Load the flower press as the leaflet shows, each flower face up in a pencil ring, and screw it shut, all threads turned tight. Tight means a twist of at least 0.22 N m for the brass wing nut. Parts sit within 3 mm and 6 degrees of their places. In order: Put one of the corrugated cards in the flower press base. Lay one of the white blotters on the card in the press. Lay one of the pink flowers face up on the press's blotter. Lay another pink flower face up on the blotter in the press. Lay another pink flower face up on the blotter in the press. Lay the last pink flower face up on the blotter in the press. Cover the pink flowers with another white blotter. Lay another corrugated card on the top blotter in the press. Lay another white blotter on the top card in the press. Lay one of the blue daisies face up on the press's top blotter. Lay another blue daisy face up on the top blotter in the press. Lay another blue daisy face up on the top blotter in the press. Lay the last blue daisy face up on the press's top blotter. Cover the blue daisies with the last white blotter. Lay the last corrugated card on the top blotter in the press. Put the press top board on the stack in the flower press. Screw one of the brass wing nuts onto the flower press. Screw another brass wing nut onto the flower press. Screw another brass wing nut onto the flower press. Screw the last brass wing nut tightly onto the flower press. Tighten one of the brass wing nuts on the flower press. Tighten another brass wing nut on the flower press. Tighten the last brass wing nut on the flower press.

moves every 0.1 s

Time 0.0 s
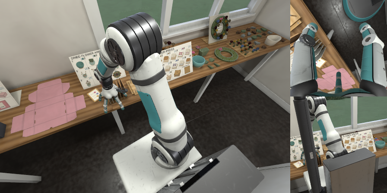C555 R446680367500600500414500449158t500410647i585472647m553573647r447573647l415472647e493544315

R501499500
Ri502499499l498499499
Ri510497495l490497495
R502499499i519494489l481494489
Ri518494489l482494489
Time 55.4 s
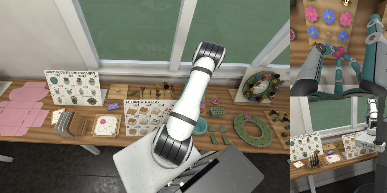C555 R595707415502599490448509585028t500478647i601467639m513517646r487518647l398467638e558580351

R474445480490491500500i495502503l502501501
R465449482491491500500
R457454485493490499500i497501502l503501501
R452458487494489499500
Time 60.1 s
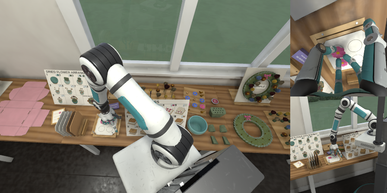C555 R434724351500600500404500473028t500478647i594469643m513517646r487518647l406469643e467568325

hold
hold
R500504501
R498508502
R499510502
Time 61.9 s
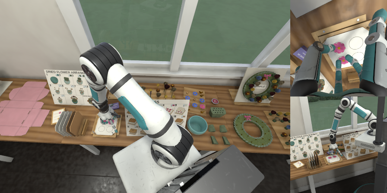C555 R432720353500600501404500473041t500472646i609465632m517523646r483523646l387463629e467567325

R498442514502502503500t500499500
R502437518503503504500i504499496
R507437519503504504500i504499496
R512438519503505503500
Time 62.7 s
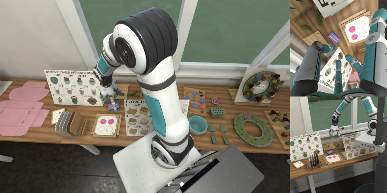C555 R444669370489599512401490488042t500471646i609465632m517523647r483523646l387463629e499539308

R542456526504511502500
R548463528504512502500
R552469529504513502500
R555476529504513501500
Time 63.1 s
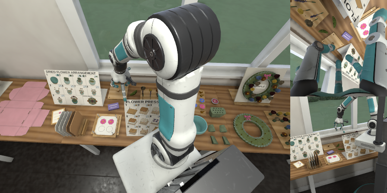C555 R462655381488597519401487503042t500471646i609465632m517523647r483523646l387463629e512534299

R557482528503514500500
R560488527503514499500
R561492526503514499500
R562496524503513498500
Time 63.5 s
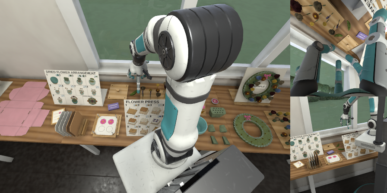C555 R487649393492596525404486523042t500471646i609465632m517523647r483523646l387463629e518533296

R563499522502513498500
R564503519502513498500
R565505517502513497500
R565508515501512497500
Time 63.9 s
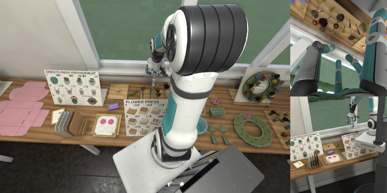C555 R518650402500596529410488542042t500471646i609465632m517523647r483523646l387463629e521533299

R565511513500512497500
R565514510499512497500
R564517507499512498500
R564520504499511498500
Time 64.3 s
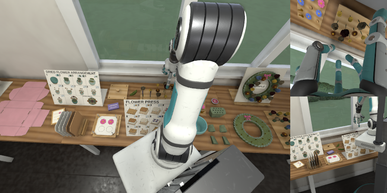C555 R545656406507596527419490557042t500471646i609465632m517523647r483523646l387463629e526535307

R563523501498511498500
R561527499498511498500
R559532497497510499500
R555537495497510500500
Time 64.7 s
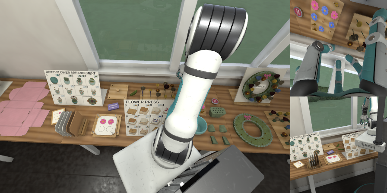C555 R571668405512597521428493569042t500471646i609465632m517523647r483523646l387463629e535540317

R551542492496510500500
R544549490496510501500
R537554489495509503500
R526559488494508504500
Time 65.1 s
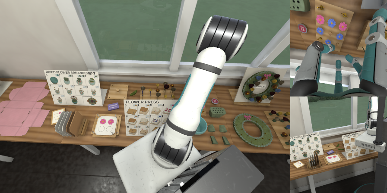C555 R588686401511598514438496578042t500471646i609465632m517523647r483523646l387463629e548551330

R516563488494508504500
R503564488495507505500
R494560488495506505500
R489549489495505505500
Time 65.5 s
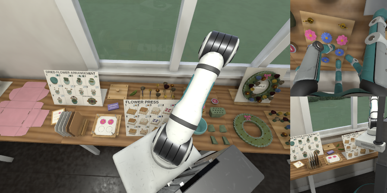C555 R590714396504600504446499584042t500471646i609465632m517523647r483523646l387463629e558568343

R488536491496504504500
R492520495
hold
hold
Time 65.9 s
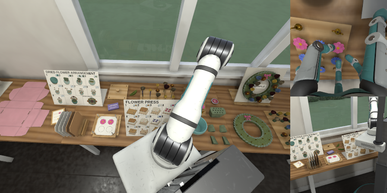C555 R587724394500600500450500586042t500471646i609465632m517523647r483523646l387463629e560575347

hold
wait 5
R498499498
hold
hold
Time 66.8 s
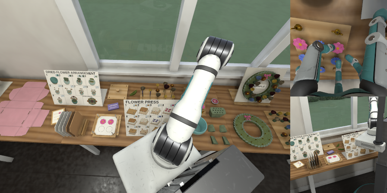C555 R587724394500600500449500586042t500471646i609465632m517523647r483523646l387463629e560574347

hold
R500505497500501500500
R500511496
R500513497
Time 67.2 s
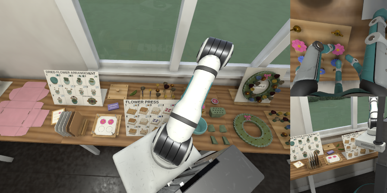C555 R587726393500600500450500587042t500471646i609465632m517523647r483523646l387463629e561576348

R499511498
R499506498500500500500
hold
hold
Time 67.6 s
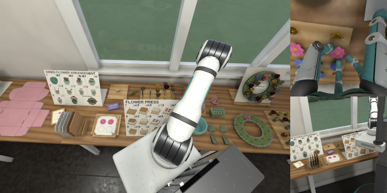C555 R587730393500600500450500587042t500471646i609465632m517523647r483523646l387463629e561578349

R500500500t500501500m499499500r501499500
R500501500t500505500m497496500r503496500
Rt500508500m495493500r505493500
Rt500507500m497496500r503496500
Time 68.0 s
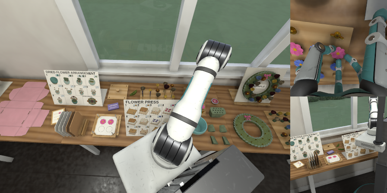C555 R587730393500600500450500587034t500475647i609465632m515520647r485520647l387463629e561579349

Rt500505500m497496500r500501500
Rt500501499m499499499r501498499
Rt500503498i502499498m497497498r503496498l501500501
R499498499499500500500t500505498i499500501m497496498r504494498l505502504
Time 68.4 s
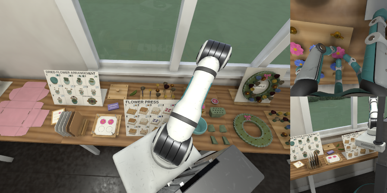C555 R587730393500600500450500587029t500478646i609465633m513518646r486519647l388463630e561579349

R500487501497499500500t500505498i497501503r504495498l506502506
R501473504494496499500i496501503l506502505
R504457507487493496500i496501503l506502505
R506446510481492493500i496501503l506502505
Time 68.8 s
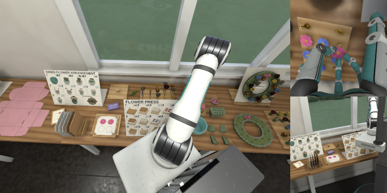C555 R588716395504599486444514582028t500478647i605466636m513517647r486519647l395466636e558574348

R503440513482492490500i495502504l506502504
R497437513486493488500
R486438511491494489500
R474441509495494492500i499500500l503501502
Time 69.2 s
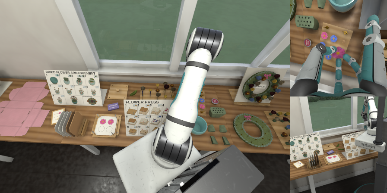C555 R585690400521593471441536572028t500478647i600467640m513517647r486519647l401468640e547566347

R462449507500495497500i501500499l505502503
R452457504503496501500i500500499
R445467500505496504500i497501502
R441475496507497507500
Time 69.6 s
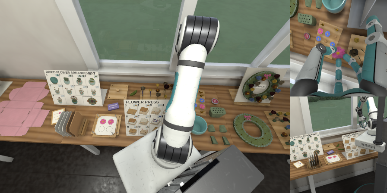C555 R568675402522594476436533570028t500478647i599468640m513517647r486519647l405469642e535554338

R439482493508500510500i495502503l502500501
R438486492508502512500i497501501
R437489492507503513500
R437491491506504514500i498500501
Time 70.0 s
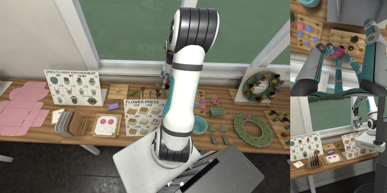C555 R537668400505599488434512574028t500478647i595469642m513517647r486519647l407469643e527545327

R437492491505506515500
R437492491503508515500
R437492492501508515500
R438491492500508515500
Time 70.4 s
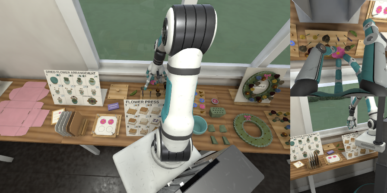C555 R509665396484598492441497581028t500478647i593469643m513517647r486519647l407469643e522541321

R438491493498508515500
R437491493495507515500
R437492493493505514500
R437493492492503512500
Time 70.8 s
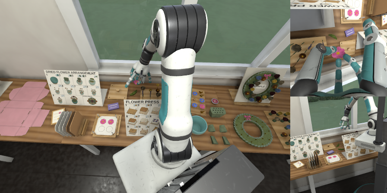C555 R481661393465593488450493586028t500478647i593469643m513517647r486519647l407469643e517541320

R438496488490499509500
R439499483490495507500
R441505477492489504500
R445512470494485500500
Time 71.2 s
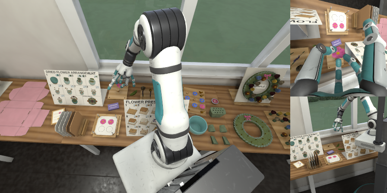C555 R455662385462588471441500581028t500478647i593469643m513517647r486519647l407469643e508545325

R454521465497480497500
R463527462501476495500
R474530463505475494500
R483530466508475494500
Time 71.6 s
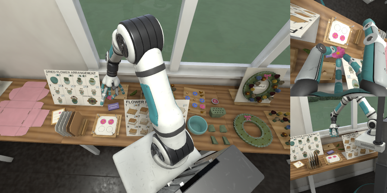C555 R441674369481591464417505555028t500478647i593469643m513517647r486519647l407469643e496549327

R490529470510475495500
R494528473511475497500
R497527475511474498500
R498525477512474499500
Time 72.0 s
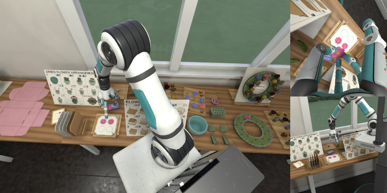C555 R439685359496596474403503525028t500478647i593469643m513517647r486519647l407469643e487550323

R498523478512475500500
R499522479511475501500
R498522479510475502500
R497523478510474503500
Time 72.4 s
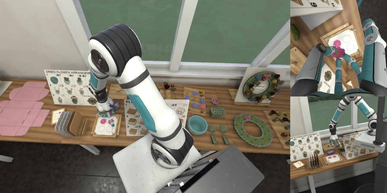C555 R437696351502599490401501487028t500478647i593469643m513517647r486519647l407469643e481551318

R496524476509474504500
R496527474508475504500
R494536475506480504500
R492543478503487503500
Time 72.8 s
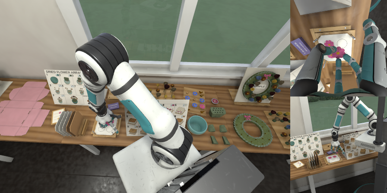C555 R434709341498600502412500452028t500478647i593469643m513517647r486519647l407469643e473555315

R494541486499497500500
R496533495497505498500
R499519500
R501505500499502500500
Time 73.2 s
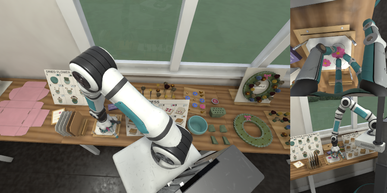C555 R432724337500600500412500453028t500478647i593469643m513517647r486519647l407469643e464565318

hold
hold
hold
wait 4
R502499500
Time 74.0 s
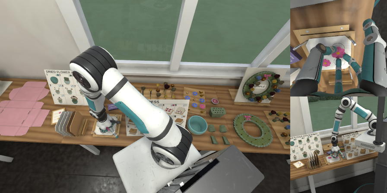C555 R432723337500600500412500453028t500478647i593469643m513517647r486519647l407469643e464565318

R503499501
hold
hold
hold
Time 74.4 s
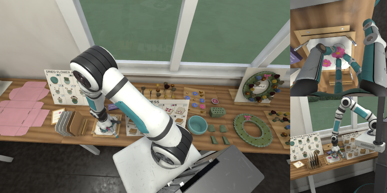C555 R433723337500600500412500453028t500478647i593469643m513517647r486519647l407469643e464565318

R501504499
R501509498
R502511498
R502510499
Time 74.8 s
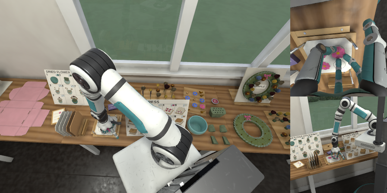C555 R433727337500600500412500453028t500478647i593469643m513517647r486519647l407469643e462568319

R501505500501500500500
R501501500
hold
hold
R500499500t500504498i502500499m498497498r503496498l498500499
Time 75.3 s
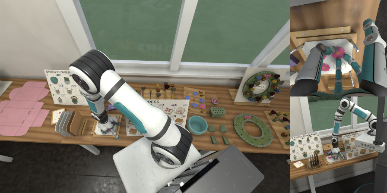C555 R433728337500600501412500453028t500478647i593469643m513517647r486519647l407469643e461569319

R500500500t500500499i509497494m500500499r501499499l491497494
R500500500t500495500i515495489m503504500r498503500l486496491
Rt500494500i515495489m504505500r497504500l485495489
Rl488496491
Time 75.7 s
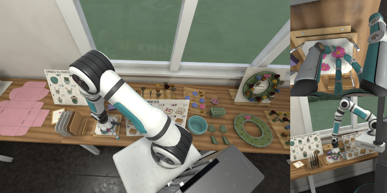C555 R432729337500600501412500453034t500474646i606465635m515520646r485520647l394466635e461569319

R502497499t500499500i506498496m501502500r499501500
R502485500t500498500i504499497m501502500r499502500
R504471502499499499500
R509457508498497498500l499500499
